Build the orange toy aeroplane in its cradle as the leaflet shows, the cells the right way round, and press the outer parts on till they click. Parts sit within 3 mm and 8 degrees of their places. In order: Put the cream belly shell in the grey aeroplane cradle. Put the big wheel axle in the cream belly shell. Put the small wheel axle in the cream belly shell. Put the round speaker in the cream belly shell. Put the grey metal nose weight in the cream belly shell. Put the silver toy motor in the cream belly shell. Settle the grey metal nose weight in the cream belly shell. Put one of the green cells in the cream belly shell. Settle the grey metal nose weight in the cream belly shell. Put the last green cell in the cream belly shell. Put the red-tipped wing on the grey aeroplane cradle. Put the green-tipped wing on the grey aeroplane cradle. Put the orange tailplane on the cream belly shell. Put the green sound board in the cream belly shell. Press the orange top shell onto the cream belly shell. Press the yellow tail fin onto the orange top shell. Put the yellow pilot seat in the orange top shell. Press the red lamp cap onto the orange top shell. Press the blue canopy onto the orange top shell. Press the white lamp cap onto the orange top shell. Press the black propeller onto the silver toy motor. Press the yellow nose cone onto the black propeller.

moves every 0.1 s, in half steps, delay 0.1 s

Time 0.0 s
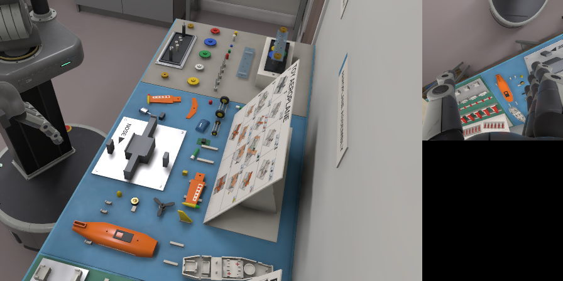C548 R403668382500600500569500572152t500408676i530590678m500590678r470590678e373568471

hold
B505500501
B517500504
B533500507
B545500510
B550501512
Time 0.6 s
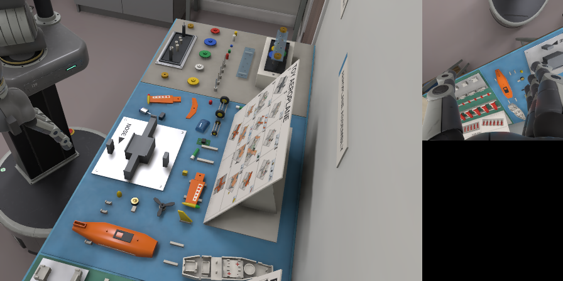C548 R415668374500600500568500573152t500408676i530590678m500590678r470590678e383568462

B549501512
B541500508
B528500505
hold
hold
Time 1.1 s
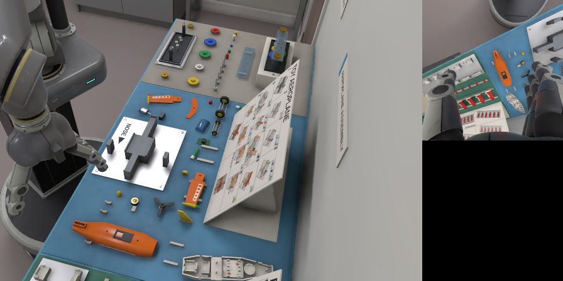C548 R433668363500600500566500575152t500408676i530590678m500590678r470590678e397568451

hold
hold
hold
hold
R504496493500508500500t500504500i500496500m500496500r500496500
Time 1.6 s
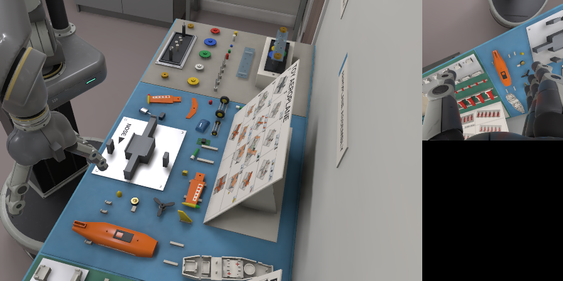C548 R432668364500600500566500575152t500408676i530590678m500590678r470590678e397568451

R516494482500520500500t500512500i500488500m500488500r500488500
R535498465500536500500
R552506450500550500500t500510499i500490499m500490499r500490499
R566518443500562500500t500508499i500490499m500490499r500490499
R573526443500570500500t500507500i500489500m500489500r500489500
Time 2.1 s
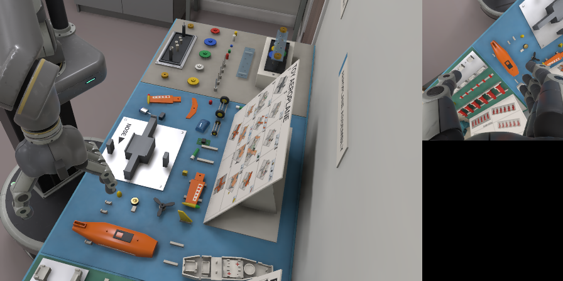C548 R441668355500600500586500550133t500420676i530576678m500576678r470576678e402571443

R577532448498574499500t500506500i500488500m500488500r500488500
R578538453498576499500t500507500i500488500m500488500r500488500
R578542458498576499500t500507500i500488500m500488500r500488500
R579544463498576499500t500508499i500488500m500488500r500488500
R578546468498576499500t500509499i500488500m500488500r500488500
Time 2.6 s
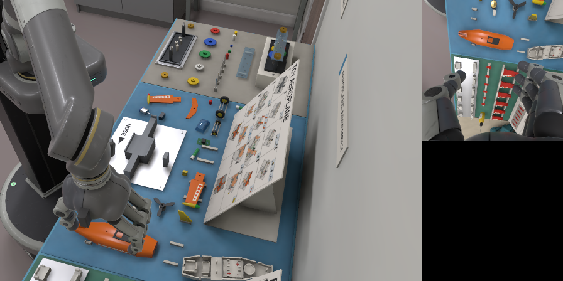C548 R462678341500600501598501480106t500430676i530559678m500559678r470559678e418584428

R578548472498576499500t500510499i500488500m500488500r500488500
R580550476497576498500t500510500i500495500m500495500r500495500
R580554480497576498500t500511500i500495500m500495500r500495500
R581558489498574499500t500511500i500496500m500496500r500496500
R583560494498572499500t500511500
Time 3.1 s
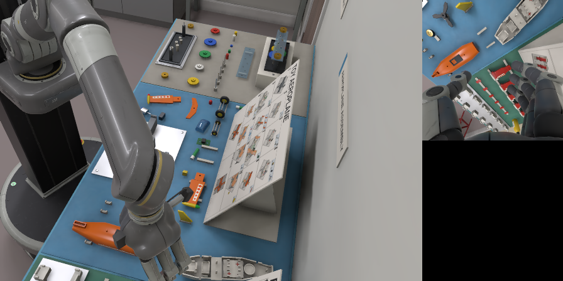C548 R484692335500600501559501419080t500443676i530547678m500547678r470547678e435601419

R583564504498568499500t500503500i500498500m500498500r500498500
R579564514498562499500t500513499i500491499m500491499r500491499
R565556525498550499500t500501500i500499500m500499500r500499500
R547546533498536499500t500513498i500494499m500494499r500494499
R528530530497518498500t500500501i500504501m500504501r500504501
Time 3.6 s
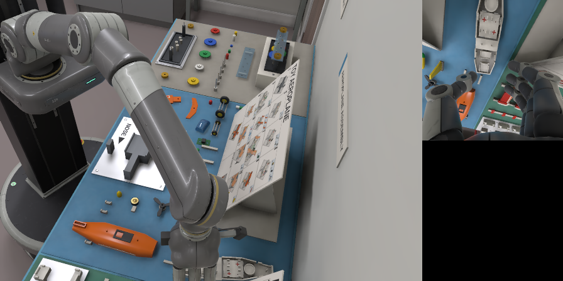C548 R506710340499600501503501400063t500455675i530540678m500541678r470541678e451620419

R515516521498506499500
R504504512
Rt500498500
hold
hold
R495504504501502498500
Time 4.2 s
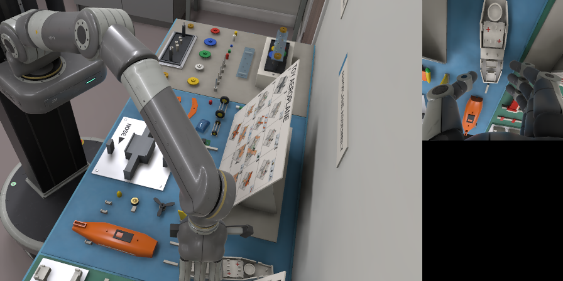C548 R508712343500600500500500400066t500454676i530543679m500544679r470544679e453618421

R491510506
R492514505500502500500
R499516502
R501522498
R500524500
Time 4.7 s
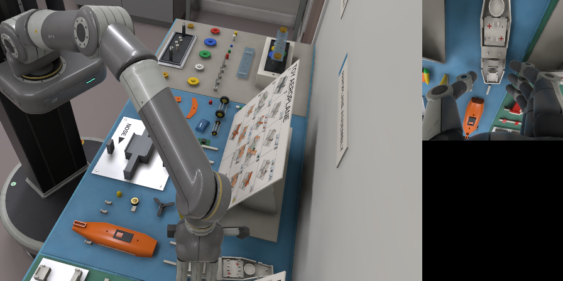C548 R507715344500600500499500400066t500454676i530543679m500544679r470544679e453618421

R500520500
R500512500
R500506500
hold
hold
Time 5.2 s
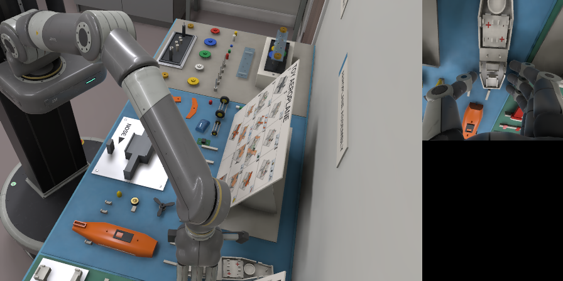C548 R506719343500600500498500400066t500454676i530543678m500544678r470544678e453619421

Rt500505500i500495500m500495500r500495500
hold
Rt500505500i500494500m500495500r500495500
Rt500505500i500494500m500494500r500494500
Rt500505500i500494500m500494500r500494500
Rt500505500i500494500m500494500r500494500
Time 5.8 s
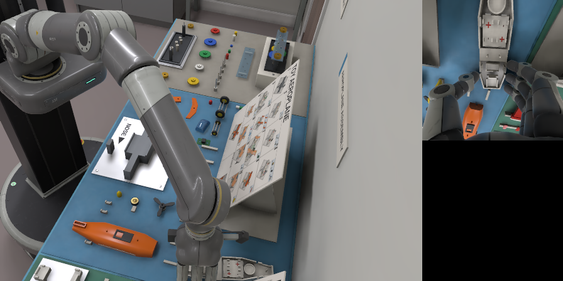C548 R506719343500600500498500400055t500460676i530537679m500538679r470538679e453619421

Rt500499500i500499500m500499500r500494500
Rt500499500r500494500
Ri500500499r500494499
R500502500500500500500r500494499
Rr500494500
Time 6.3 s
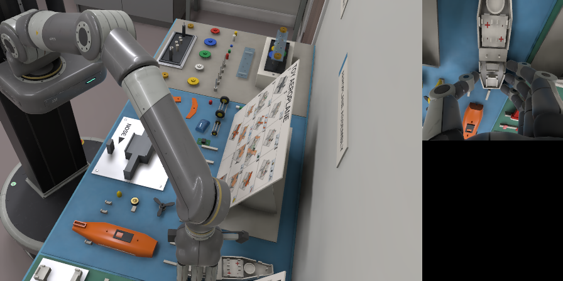C548 R506719343500600500498500400054t500459676i530536678m500536679r470529678e453619421

Rt500504499i500498499m500497499r500499499
Rt500512498i500494499m500493499r500496499
Rt500519496i500490499m500490498r500494498
R498494499t500520495i500489498m500490498r500491498
R498484499t500520495i500488498m500489498r500490498
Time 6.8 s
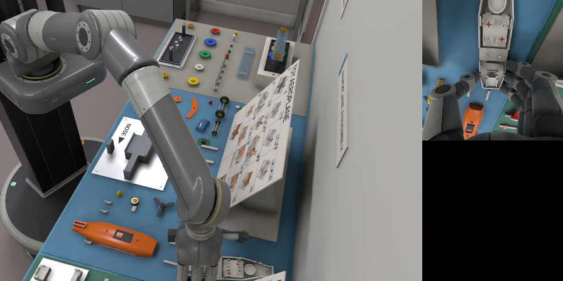C548 R506719344500600500498500400050t500461676i530535678m500535678r470528678e453619421

R496472495m500488497r500489497
R494466487500496500500r500490497
R477464473500488500500
R449460464500478500500
R420456476500470500500
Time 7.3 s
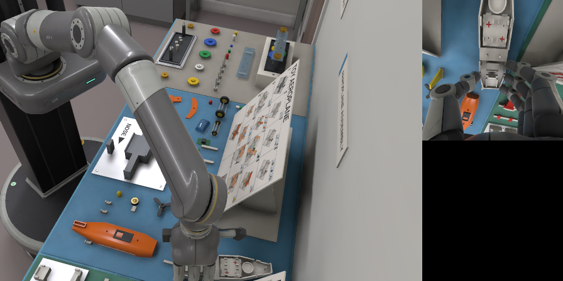C548 R503711339500600500505500400049t500462676i530535678m500534678r470527678e451617420

R403458506501462498500
R401464538501456498500e446406539
R406470563500452500500
R416478584501450503500
R427484598501450503500
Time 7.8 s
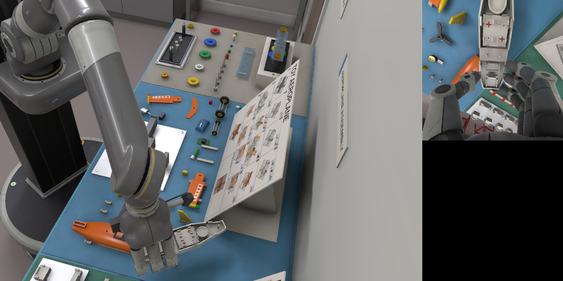C548 R477701347502600499544499410049t500462676i530535678m500534678r470527678e436595426

R437488607501448503500
R449492615501448503500
R459496621502450501500
R467500624503452502500
R476504625502454504500
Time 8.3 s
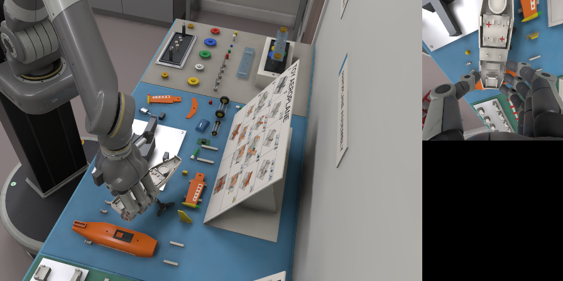C548 R462699378502600499581498442049t500462676i530535678m500534678r470527678e419575445

R485508626501458503500
R492512619502462501500
R495516602502470501500
R500520577502480501500
R503520547502490501500
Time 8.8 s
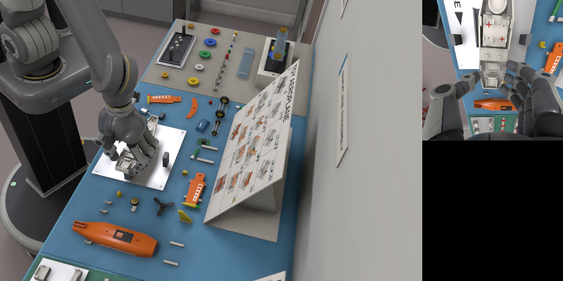C548 R459703411501600499597499475049t500462676i530535678m500534678r470527678e406567462

R504516524
R502510508
R499502502503500499500
hold
hold
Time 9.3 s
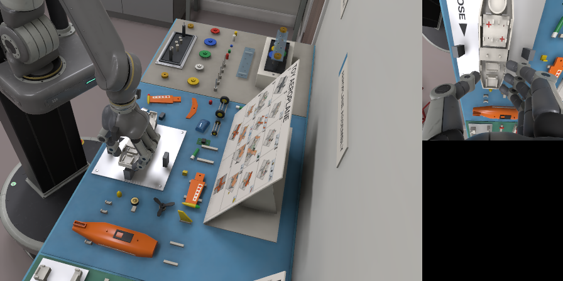C548 R459705414501600500597499476049t500462676i530535678m500534678r470527678e406567462

R502506497503498499500
R503512495504494498500
R502512497506496499500
R500508500507500497500
R499508502
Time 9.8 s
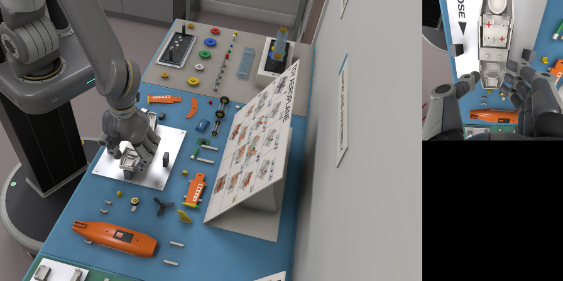C548 R459707413501600503598499479049t500462676i530535678m500534678r470527678e408568460

R499508502
R499504497
R499502494
R499502497499500502500
R500502500497500501500
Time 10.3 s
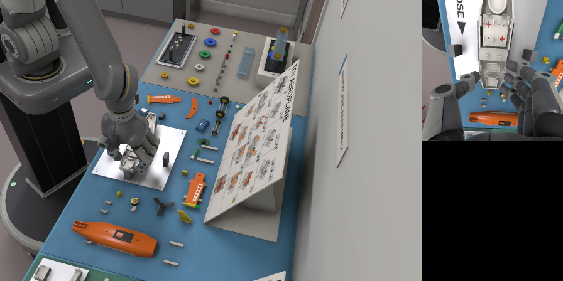C548 R459709413502600505598499478049t500462676i530535678m500534678r470527678e409569458

R500504500497500501500
R499504502496500502500
hold
R499504502i500488497m500489498
hold
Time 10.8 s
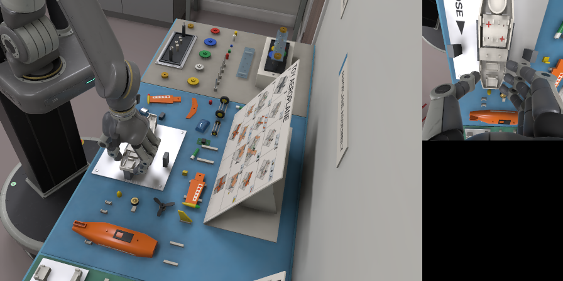C548 R459709413502600502598499478049t500462676i530535678m500534678r470527678e409568459

hold
R500500500
R500496500
R500486500500498500500
R498480499
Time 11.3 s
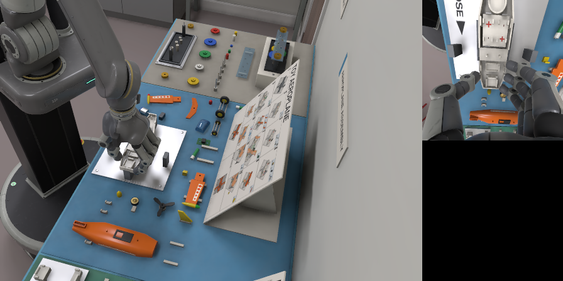C548 R459708413501600502598499478049t500462676i530535678m500534678r470527678e409568459

R498484499
R500492500499500502500
hold
hold
hold
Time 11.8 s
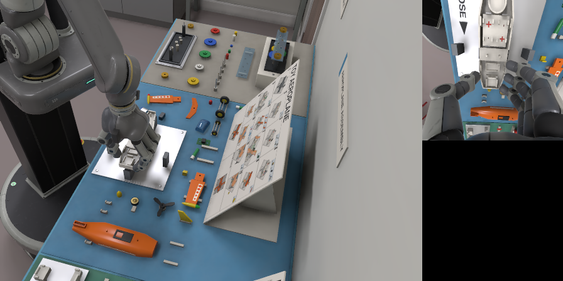C548 R459706413501600501598499479049t500462676i530535678m500534678r470527678e407568461

R502504501
R502508501500502500500
R501510503503502499500
R501510503506500499500
R500510500
R500508500
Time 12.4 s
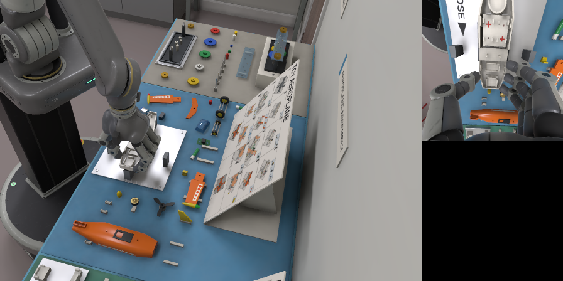C548 R460708414501600503598499478049t500462676i530535678m500534678r470527678e408568459

R498504499
R498502496
hold
R501502498497500501500
R502504501
